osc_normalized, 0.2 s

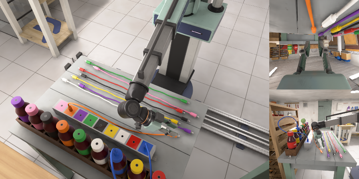R 691 239 862, -30 77 -57, -93 -37 0, 27. Base. Camera 1108 287 1666, -52 -29 -80, -48 88 -1

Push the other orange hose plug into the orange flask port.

[0.000, 0.000, -0.006, 0.000, 0.000, 0.000, 0.44, 0.000, 0.000, 0.000]
